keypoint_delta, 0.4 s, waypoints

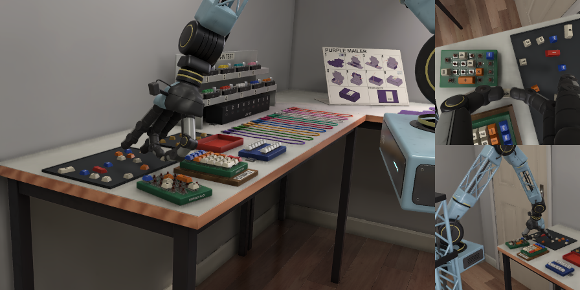R -110 297 1060, -27 93 -26, -69 0 72, 11, tips 0 -19 158, 30 111 168, 0 15 160, -30 115 165. Camera 340, 1 24 97, 100 -4 0

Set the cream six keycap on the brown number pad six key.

R533497420497499504511499488t500502499i500506495m500498499r500502499
